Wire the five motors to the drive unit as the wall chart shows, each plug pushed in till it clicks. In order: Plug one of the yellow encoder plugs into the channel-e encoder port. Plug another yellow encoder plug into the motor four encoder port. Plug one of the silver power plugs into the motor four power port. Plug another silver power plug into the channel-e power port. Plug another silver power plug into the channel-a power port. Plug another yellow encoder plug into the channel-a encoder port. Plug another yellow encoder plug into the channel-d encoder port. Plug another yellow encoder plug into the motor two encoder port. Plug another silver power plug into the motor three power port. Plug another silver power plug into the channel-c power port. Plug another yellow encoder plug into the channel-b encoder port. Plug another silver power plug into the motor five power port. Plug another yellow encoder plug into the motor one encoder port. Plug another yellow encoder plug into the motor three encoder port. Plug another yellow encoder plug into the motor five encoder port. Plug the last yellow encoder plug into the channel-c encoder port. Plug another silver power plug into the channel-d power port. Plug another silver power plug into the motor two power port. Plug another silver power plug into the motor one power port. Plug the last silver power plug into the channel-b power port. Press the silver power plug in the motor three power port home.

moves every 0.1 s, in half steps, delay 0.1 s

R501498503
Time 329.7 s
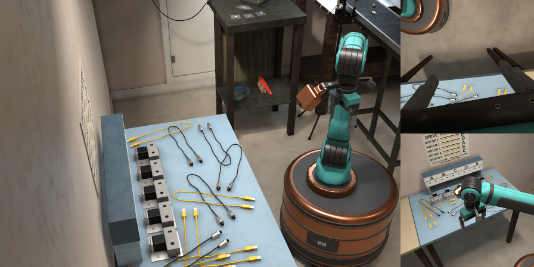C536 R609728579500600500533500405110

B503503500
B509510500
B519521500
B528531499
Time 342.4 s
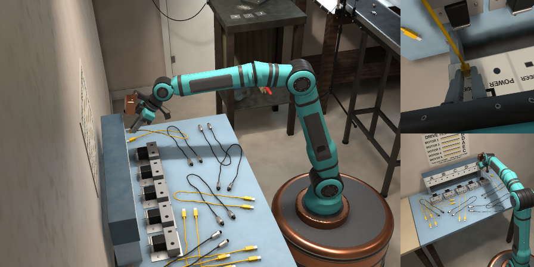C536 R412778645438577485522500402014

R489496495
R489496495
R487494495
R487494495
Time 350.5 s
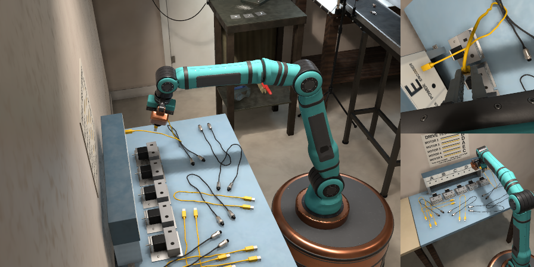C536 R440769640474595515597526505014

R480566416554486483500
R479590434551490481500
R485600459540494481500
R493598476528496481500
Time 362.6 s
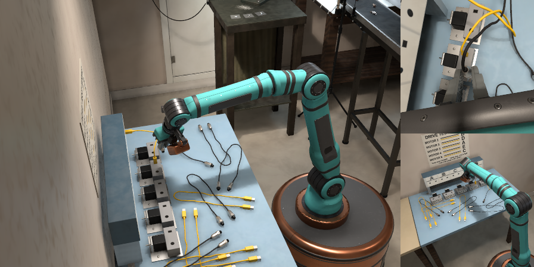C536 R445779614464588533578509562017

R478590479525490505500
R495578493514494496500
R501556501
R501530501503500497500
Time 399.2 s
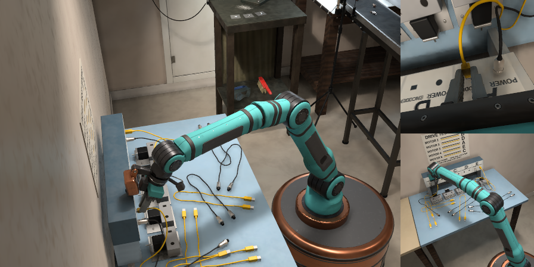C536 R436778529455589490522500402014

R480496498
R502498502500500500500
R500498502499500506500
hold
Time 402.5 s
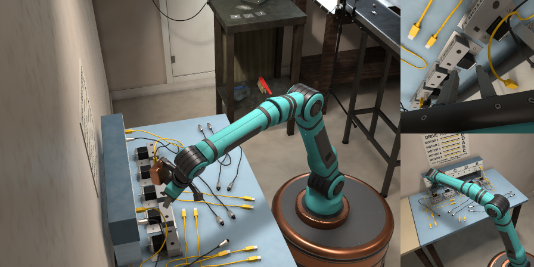C536 R459783540462591518448495415032

R570570544513582508500
R561576545515574508500
R543582545517560508500
R521576540516542502500
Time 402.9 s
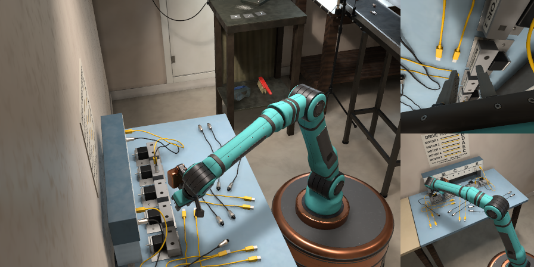C536 R471796548472587541414497448032

R507562530
R500540521506510497500
R501518512504504497500
hold
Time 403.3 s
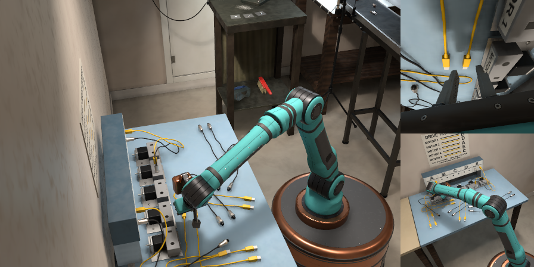C536 R471804551477585547410499457032

hold
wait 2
R500500504
R499502506
R498510510
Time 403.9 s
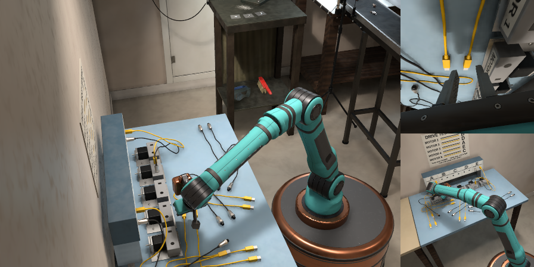C536 R471805552478585548409500458032

R495518515500502500500
R492528521
R491536524
R492534523
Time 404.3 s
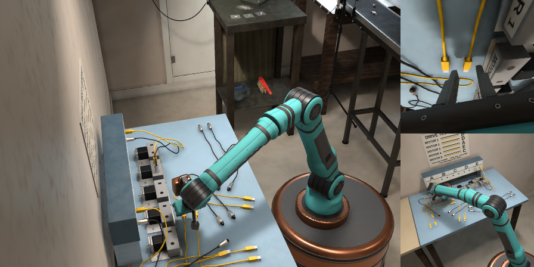C536 R470809554478585549409500458032

R493530519
R496520514
R498512510500500500468
hold
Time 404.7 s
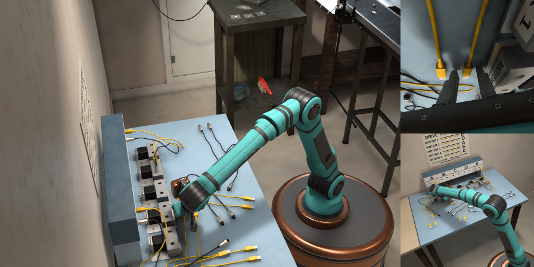C536 R469814557478585549409500458030

R500500504
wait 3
R500486504497500503500
R498468505496498505500
R493434510489492504500
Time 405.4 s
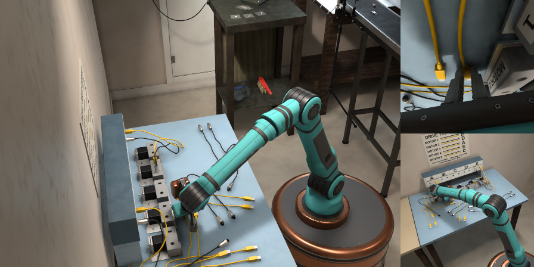C536 R469814557478585549409500458014

R488404517485482504500
R480382528480468500500
R474374538479456498500
R466380549480444496500
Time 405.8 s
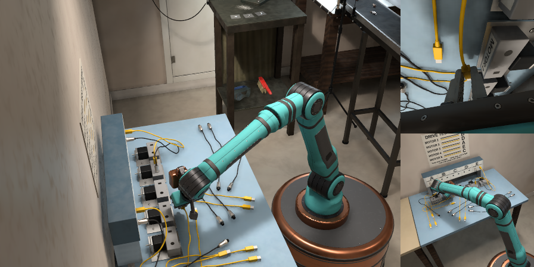C536 R466799560472588538414495449014

R459390559481438497500
R453406572484432498500
R447422584489428501500
R442444596494426503500
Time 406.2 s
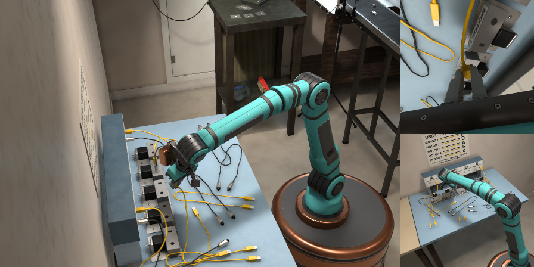C536 R461784567466592520433491426014

R437462603498426507500
R433478608502428511500
R432486612504430514500
R429492618508432518500
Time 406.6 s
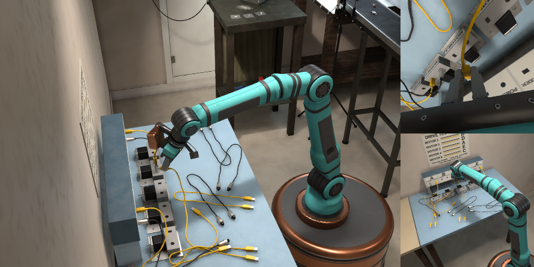C536 R451777583459591502469488406014

R429494622511436520500
R424494628513444523500
R421496626512454524500
R417504605511468519500
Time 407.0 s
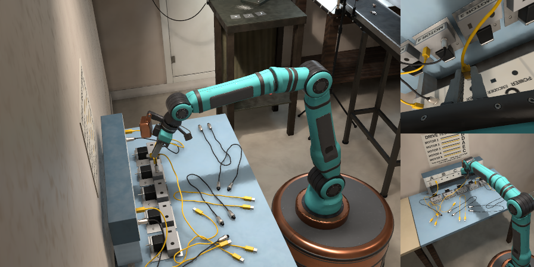C536 R439776602452587490506492401014

R420512574510478513500
R434514539
R452512514
R475506502
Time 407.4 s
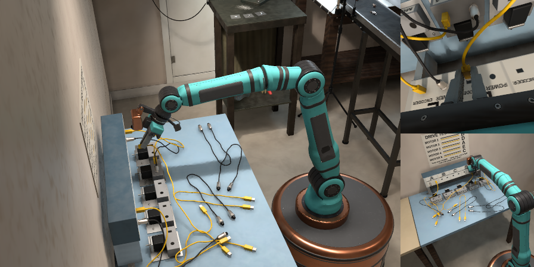C536 R425777617447583487522499403014

R490500500500500502500
R498498500
hold
hold
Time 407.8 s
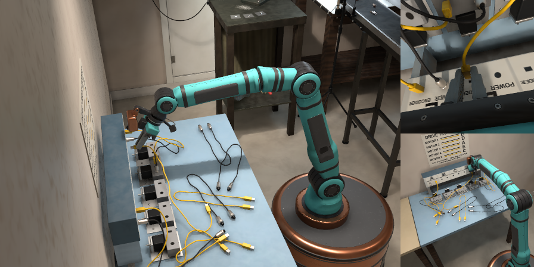C536 R422779617446583487523499403014

hold
R502498499
R505498497
hold
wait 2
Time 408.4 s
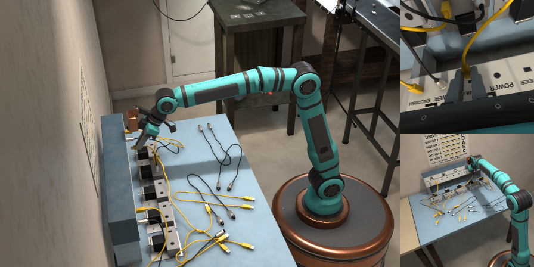C536 R422779617446583487523499403014

hold
R499496498502500500500
R495496497503500503500
R491496496
R489498495
R488496497
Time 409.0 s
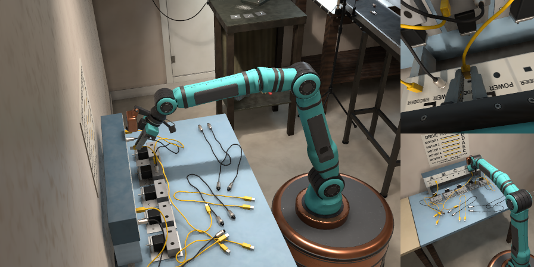C536 R421779616445583488523500403014

R488498497
R488496497
R488498497
R486496497
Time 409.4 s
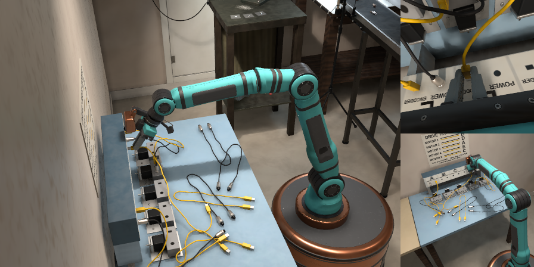C536 R419779616445583488523501403014

R486496497
R484496496
R484496496
R482496496
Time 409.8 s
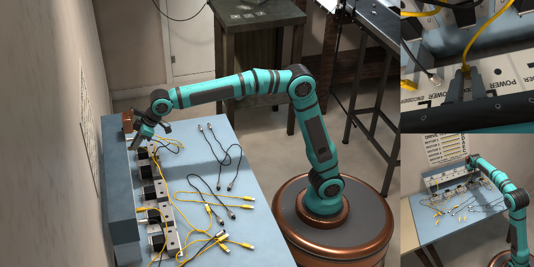C536 R417779615446583488523501403014

R481498495
R481498495
R481498495
R502498500500500502500
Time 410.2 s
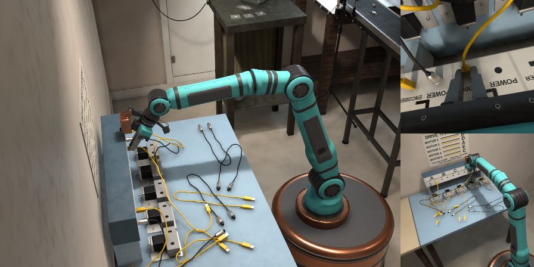C536 R415779615447584488523501403014

hold
R502498500499500506500
hold
hold
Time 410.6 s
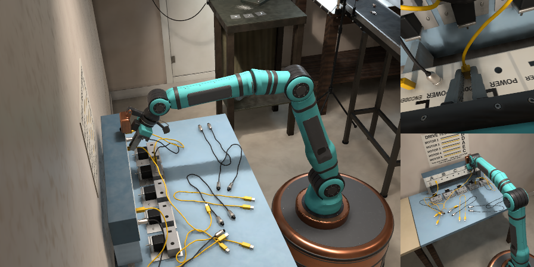C536 R415779615446584488523501403014

hold
R502496500500500500500
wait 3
R502496500500500502518
hold
hold
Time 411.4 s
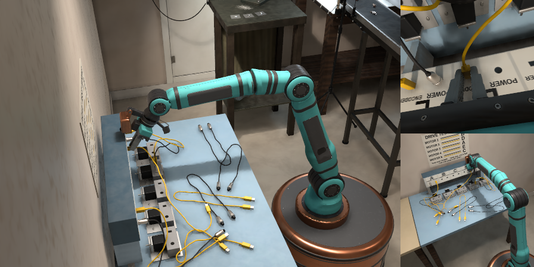C536 R415779615446583488523501403029

R502498499500500500500
R504496499
R508488500499500504500
R515474499501500506500
R537452490499504506500
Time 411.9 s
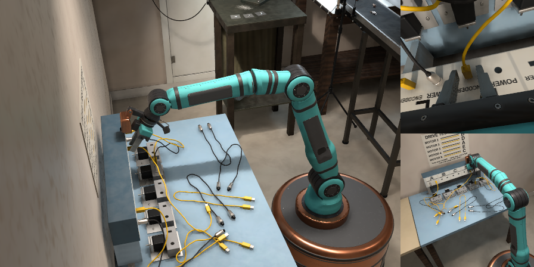C536 R416778615446583488523500403032

R565436476496508501500
R590448447494516492500
R607472419493524484500
R611504397495534475500
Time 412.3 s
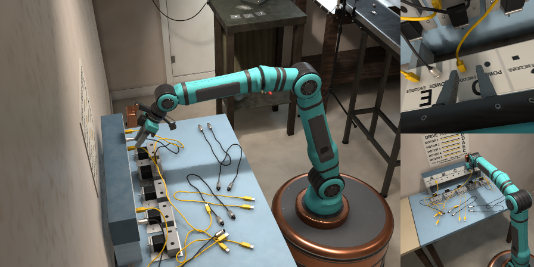C536 R424770612444582488519499402032

R610522390495544469500
R608530393497552470500
R606530396501560472500
R602528400507566476500
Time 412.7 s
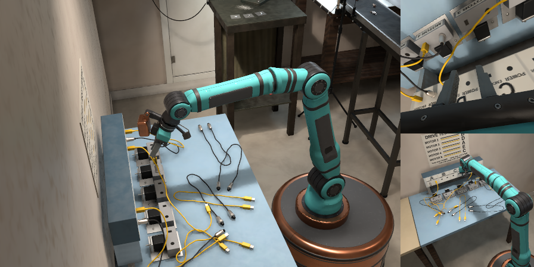C536 R444773593457590499492495400032

R599526403512570480500
R594526406516572488500
R592524409520572496500
R592520411521570504500
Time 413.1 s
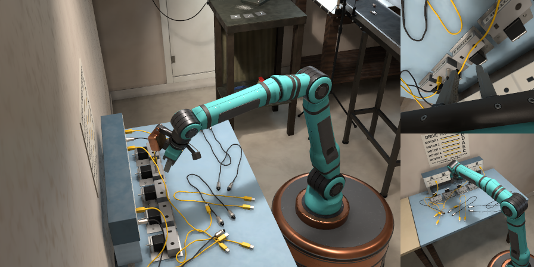C536 R458777579468593516459502409032

R589520414523570508500
R588520413525566514500
R588520412527564519500
R588520409528558526500
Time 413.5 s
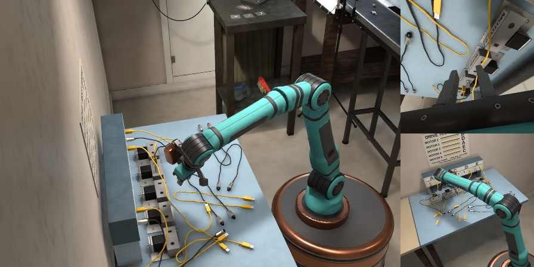C536 R472780565475589538427509432032

R590520408528554529500
R592522405527546532500
R594528405526538532500
R580542426524528524500
